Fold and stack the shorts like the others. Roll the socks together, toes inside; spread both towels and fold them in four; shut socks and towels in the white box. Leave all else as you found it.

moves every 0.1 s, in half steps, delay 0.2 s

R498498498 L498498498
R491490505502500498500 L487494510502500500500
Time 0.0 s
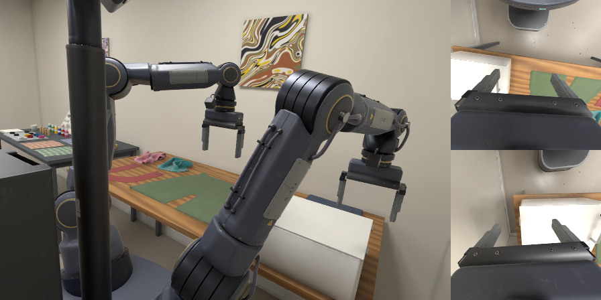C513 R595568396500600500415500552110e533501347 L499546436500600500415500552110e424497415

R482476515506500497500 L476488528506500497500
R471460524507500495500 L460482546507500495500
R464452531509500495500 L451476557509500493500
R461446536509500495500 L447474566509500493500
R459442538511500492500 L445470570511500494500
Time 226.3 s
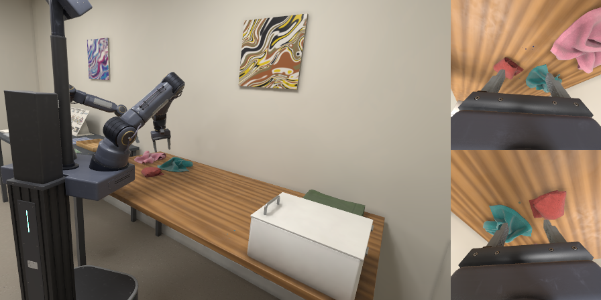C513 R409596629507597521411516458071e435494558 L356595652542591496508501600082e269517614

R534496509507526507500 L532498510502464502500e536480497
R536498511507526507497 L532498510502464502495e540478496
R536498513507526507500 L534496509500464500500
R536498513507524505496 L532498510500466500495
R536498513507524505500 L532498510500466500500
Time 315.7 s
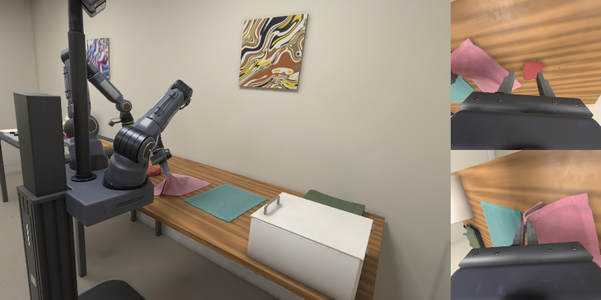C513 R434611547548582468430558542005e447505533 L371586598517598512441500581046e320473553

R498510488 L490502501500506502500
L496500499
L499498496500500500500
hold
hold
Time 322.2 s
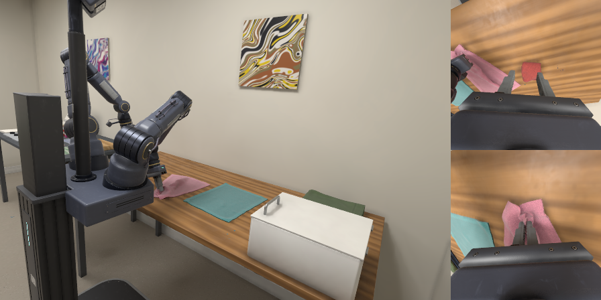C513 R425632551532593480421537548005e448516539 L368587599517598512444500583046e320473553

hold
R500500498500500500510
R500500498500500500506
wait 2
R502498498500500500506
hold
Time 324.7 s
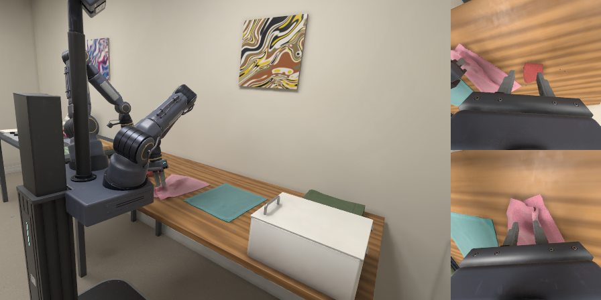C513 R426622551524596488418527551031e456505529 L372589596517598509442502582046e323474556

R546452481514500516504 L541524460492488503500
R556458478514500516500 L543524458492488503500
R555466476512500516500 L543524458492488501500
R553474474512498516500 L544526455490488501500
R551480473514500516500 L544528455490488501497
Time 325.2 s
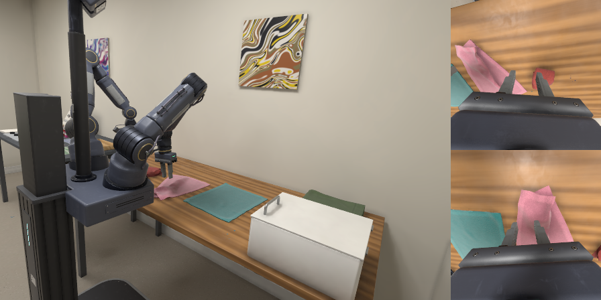C513 R437610548510600500416508553035e469494506 L381596587514599504434506575043e332475563

R549486475512500514500e537492416 L543526458490488501500
R549488473512500514503e533496419 L541526458490488501500
R545490474510500513500e526498426 L541524460492488501500
R541492476510500511500 L537522461492490501500
R535496479509500509500 L534520465492490501500
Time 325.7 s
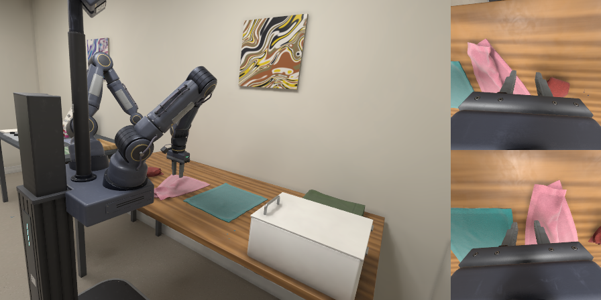C513 R450605541496599512415490552035e477491484 L393603576512599497426511566040e348478569

R526498484507500507500 L530518470494492499497
L527516474494492499500
R502498498 L516512482496494501500
L507506491
hold
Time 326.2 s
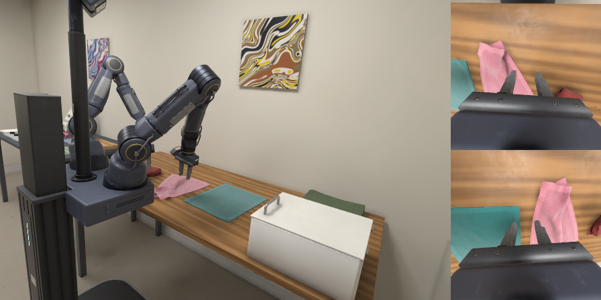C513 R457605537490598517416482551038e480492475 L401608568511599492421514559040e358481570

R498500498 L498498498
hold
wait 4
R498498500 L496500501
hold
hold
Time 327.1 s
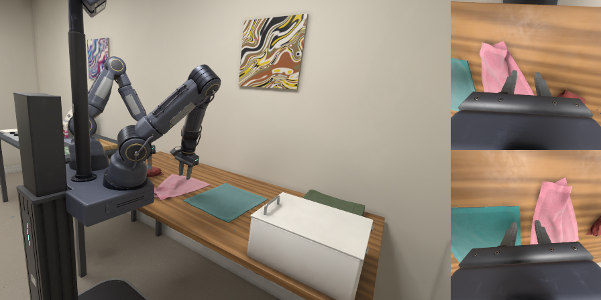C513 R457605537490598517416482551038e480492475 L402609567511599492420514559037e358481570

hold
B499500500
B490499504
B476497510
B463495516
B459494517
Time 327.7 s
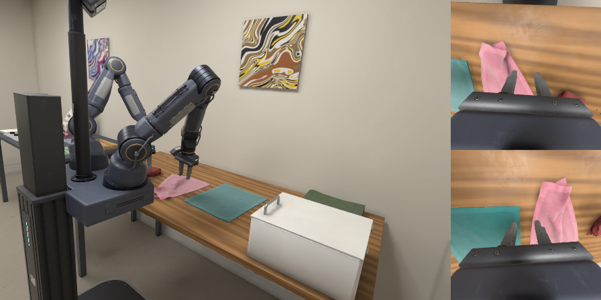C513 R455605537489598517416482551038e477492473 L400609566511599492420514558037e355481567

R498498498 B465495514
B482498507
hold
hold
hold
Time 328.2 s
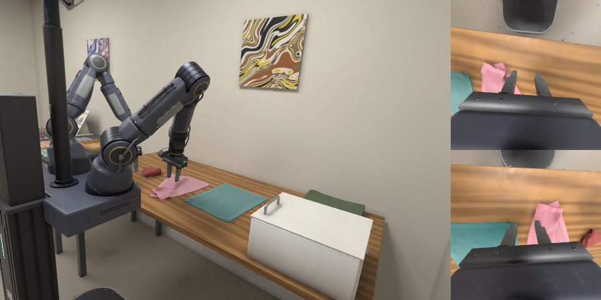C513 R445604525489598517414482547038e471492465 L388608552512599493417514555037e346481554

hold
hold
L498498498
hold
hold
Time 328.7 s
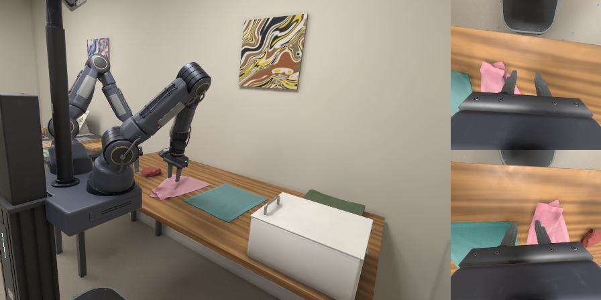C513 R445605526489598516414482547038e472492465 L389609553511599492417514555037e346481554

hold
R492506501501500504497 L509502495497500496497
R484514502503500508500 L519506491495500493495
R480520505503500510500 L527512488495500491500
R477522505506500511500 L530514486494498489500
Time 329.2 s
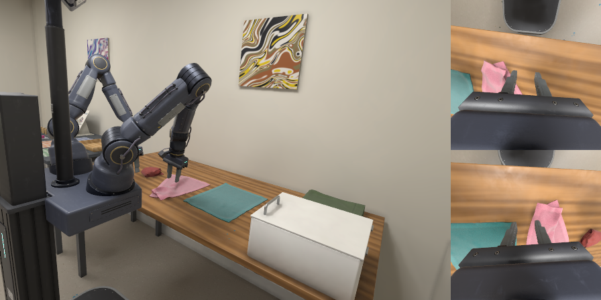C513 R444606527486598517414480547038e473493466 L391609552514599491418517554036e346482556

R475526508506500513495 L536516485492498485495
R475528508506500515500 L536518485490498485500
R473530510506500515495 L538524485490500483495
R473532510506502517500 L538526485492500483500
R473534510506502517495 L536526485492498483495
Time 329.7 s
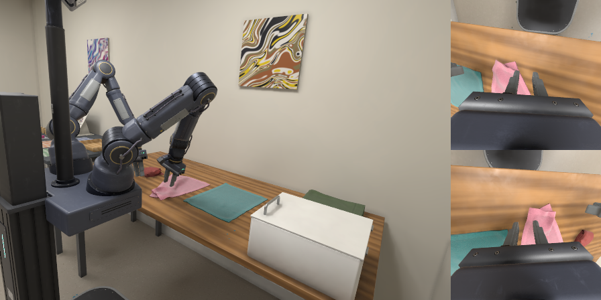C513 R438613529475594522417467546025e479501470 L400614549525595484420530552022e349489563

R475534512506500517500 L536526485490498483500
R475534512506500515495 L534530485490498483495
R478534513506500515500 L531530488490498483500
R480532513506500515495 L529530490490500483496
R480532515506500517500 L527532490490500485500
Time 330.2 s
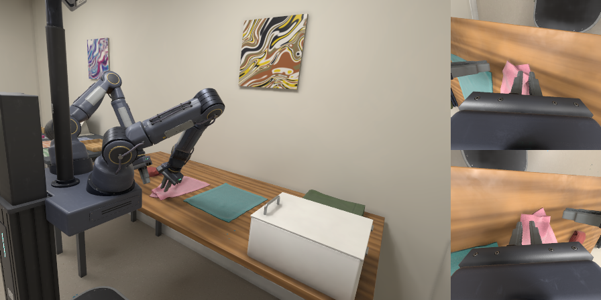C513 R432623532461588527423453544015e486514473 L410622545539589476425546547012e351502575

R484530514504502516497 L523532491492498487500
R486528512504502514500 L521530489494498487497
R488524512503500510497 L517528492494498487500
R489518510503500508500 L513522494495500491500
R493510505503500506500 L506512497497500494500
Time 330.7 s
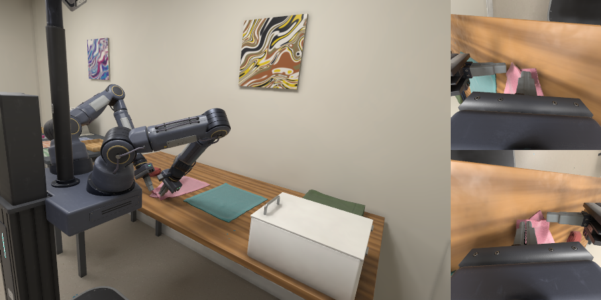C513 R428630536450581531431442542000e493530472 L416630543550582470430558543000e350518585

hold
hold
hold
R500508500 L498510500
R500516500 L498518500
R500514500e501516506 L498514500
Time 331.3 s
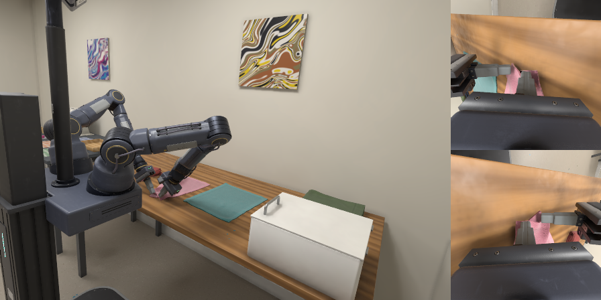C513 R428632537448580532432439542000e494535471 L417632543552580469432560542000e349522587

R498506498e502510500 L498504500
Re502506498
hold
hold
R500502500 L500502498
